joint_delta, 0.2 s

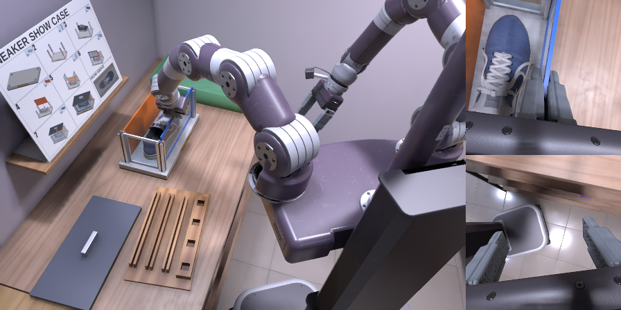R joints -12 4 49 103 56 31 58, 352 -31 279, -2 43 -90, 99 -12 -7, 94. L joints 24 57 34 51 56 30 78, 603 331 155, 45 -25 -86, -50 -86 -1, 8. Torso joints 870. Base. Camera -407 461 993, 66 -23 -71, -26 -96 7

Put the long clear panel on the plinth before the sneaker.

L501524500482509496489493 B500500500
